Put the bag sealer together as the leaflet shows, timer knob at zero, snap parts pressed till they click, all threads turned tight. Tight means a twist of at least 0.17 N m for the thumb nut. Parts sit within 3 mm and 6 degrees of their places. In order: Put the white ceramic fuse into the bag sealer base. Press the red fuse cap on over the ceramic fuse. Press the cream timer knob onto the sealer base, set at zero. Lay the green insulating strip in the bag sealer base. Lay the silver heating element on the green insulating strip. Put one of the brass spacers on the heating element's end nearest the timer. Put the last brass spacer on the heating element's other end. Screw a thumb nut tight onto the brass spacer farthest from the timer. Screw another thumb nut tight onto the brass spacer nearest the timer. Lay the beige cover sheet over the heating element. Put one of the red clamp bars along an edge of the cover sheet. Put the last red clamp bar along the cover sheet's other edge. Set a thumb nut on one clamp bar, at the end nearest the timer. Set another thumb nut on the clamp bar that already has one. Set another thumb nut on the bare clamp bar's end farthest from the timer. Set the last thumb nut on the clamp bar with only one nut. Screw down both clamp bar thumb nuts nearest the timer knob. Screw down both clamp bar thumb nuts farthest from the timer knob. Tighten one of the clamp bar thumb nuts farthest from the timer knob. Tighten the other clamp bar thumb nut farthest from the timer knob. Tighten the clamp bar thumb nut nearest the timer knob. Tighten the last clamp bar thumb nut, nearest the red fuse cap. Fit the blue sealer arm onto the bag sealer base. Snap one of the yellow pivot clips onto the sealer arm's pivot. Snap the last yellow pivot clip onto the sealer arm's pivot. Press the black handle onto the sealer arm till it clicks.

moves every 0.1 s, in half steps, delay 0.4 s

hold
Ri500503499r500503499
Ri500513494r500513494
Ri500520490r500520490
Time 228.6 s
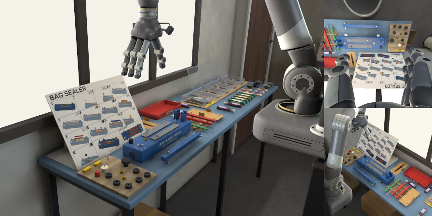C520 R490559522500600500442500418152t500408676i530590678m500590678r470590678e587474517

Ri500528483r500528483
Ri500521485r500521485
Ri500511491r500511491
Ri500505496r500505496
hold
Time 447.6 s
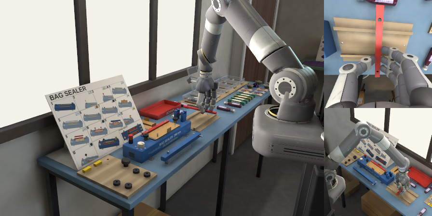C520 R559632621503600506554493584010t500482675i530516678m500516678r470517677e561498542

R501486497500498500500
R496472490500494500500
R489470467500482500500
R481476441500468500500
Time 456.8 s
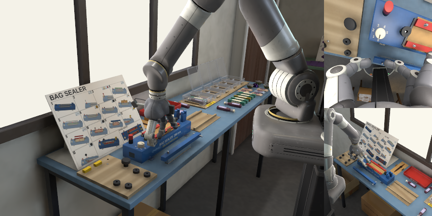C520 R500628509501600503541497591031t500471658i530625656m500526660r470624658e555483478

R491516468500528500500
R492516469500528500500
R493516467498526501500
R491516468498526501500
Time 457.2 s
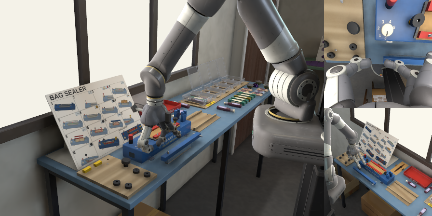C520 R498632502501600501559498581031t500472658i530625656m500526660r470623658e553485473

R491514468499528503500
R491516468501528502500
R491516468500528500500
R491516468498526501500
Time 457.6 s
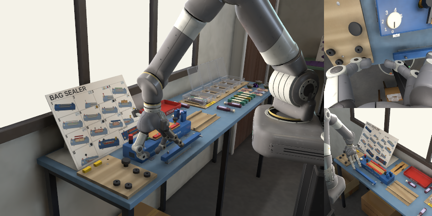C520 R497635495501600501573499568031t500472658i530625656m500526660r470623658e551488469

R493516467498526501500
R495514473498524501500
R494514480500518500500
R496512490501510502500
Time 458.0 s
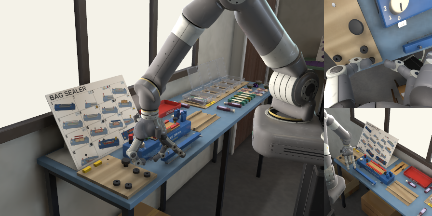C520 R494639487501600500588499548031t500472658i530625656m500526660r470623658e549492461

R500506496
hold
R500500500
hold
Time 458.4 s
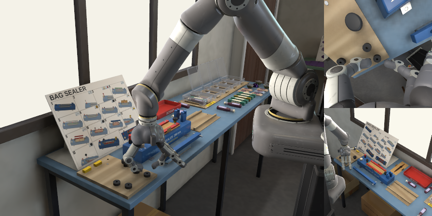C520 R493642483500600500593500536031t500472658i530625656m500526660r470623658e548494457

R500500500
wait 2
R500510500
R500522500
R500526500
R500522500t500504500m500496500
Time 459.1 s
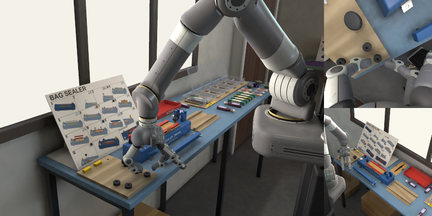C520 R493642482500600500593500535031t500472658i530625656m500526660r470623658e548495456

R502512499m500495500
R500504500t500504500m500495500
Rt500504500m500496500
Rm500498500
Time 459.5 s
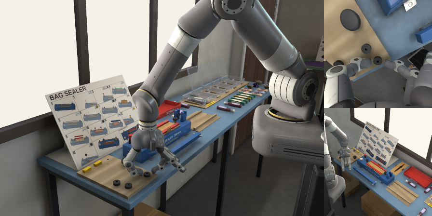C520 R493646482500600500594500535031t500472658i530625656m500526660r470623658e545497456

Rt500501499i500499501m500495498r500501499
Rt500508495i500495504m500484491r500498502
Rt500513492i500493506m500475485r500494505
Rt500512493i500493506m500480488r500491507
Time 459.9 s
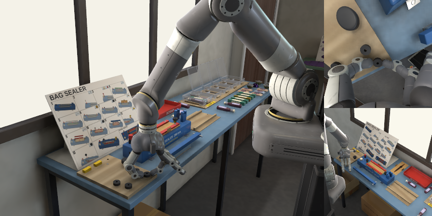C520 R493648482500600500593500536022t500475658i530625656m500521660r470623658e544498456

R500498500t500511495i500492506m500483492r500491507
R500488500t500508496i500492506m500486494r500494505
R501474502t500507497i500492506m500488495r500497502
R500454504500502500500t500505498i500492505m500490496
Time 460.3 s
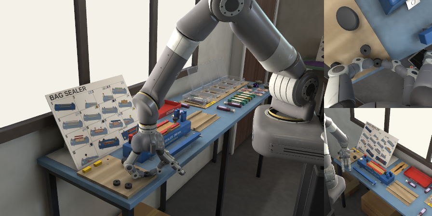C520 R493648482500600500593500536017t500477657i530621660m500518658r470620661e544498456

R501442509t500504499i500492505m500492497r500498501
R500448507499502498500t500502499i500493504m500494498r500497502
R500466507t500502499i500493504m500496498
R498486504t500501499i500497502m500497498r500499500
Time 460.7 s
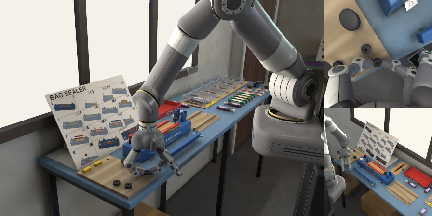C520 R493645482500600500594500535017t500477657i530612667m500518659r470609670e546496456

R498496501i500500499m500498499r500504497
Rt500501500i500506496
Rt500502500i500507495m500497499r500503498
R500498500t500503499i500503498m500495498r500499500
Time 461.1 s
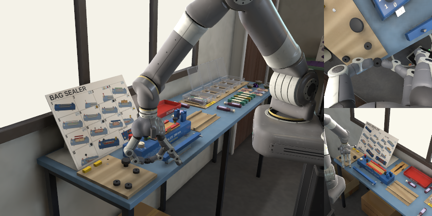C520 R493634484500600500594500534019t500476658i530603673m500518660r470607671e552491457

R500486504500502500500i500497502r500497502
R500476514500506500500t500504499i500494503m500494498r500495503
R497478547500514500500i500495503r500494503
R493486583500522500500
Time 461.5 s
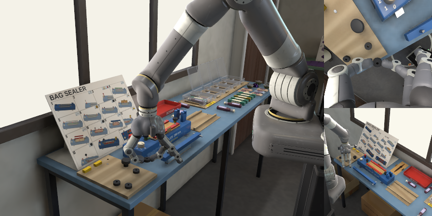C520 R493634484500600500594500534020t500476658i530606670m500519660r470610669e552490457

R492490607500528500500t500502499i500500501m500496498
R492490619500532500500i500503498r500502499
R494490622500534500500t500501499i500506496m500497498r500506497
R493490623500534500500i500508495m500498499r500509495
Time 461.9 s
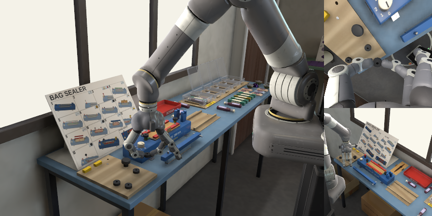C520 R493630491500600500596500527019t500476658i530602673m500519660r470603672e552489461

R493490623500534500500i500509495r500509494
R493492620501534502500t500503499m500496499
R495496608503530501500i500501500m500495498r500500499
R494502591503524501500i500496502r500495503
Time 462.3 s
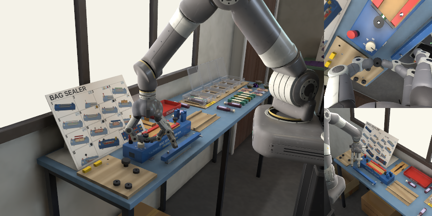C520 R491628517500600500600500502020t500476658i530605671m500519660r470606671e545492471

R495516553501514502500i500497502r500494504
R500526519i500498501m500496498r500496503
R501518502t500502499i500498501r500499501
R501508497i500499501r500501499
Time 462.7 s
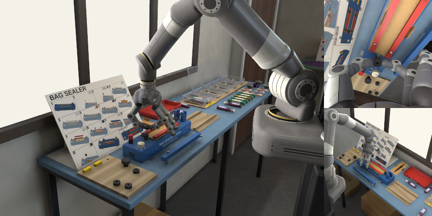C520 R490626540500600500598500480020t500476658i530613667m500519660r470612666e539497479

Ri500501499r500503498
R500500500500502500500i500502498m500497499r500504498
Ri500503498r500504498
hold
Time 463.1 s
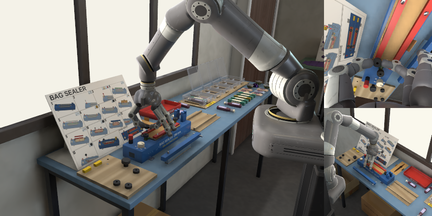C520 R489630547500600500597500474019t500476658i530609669m500519660r470607670e535501483

Ri500502499r500501499
R502504499i500501499r500502499
R501510497t500501500i500502499r500502498
R499512498i500502498r500502498
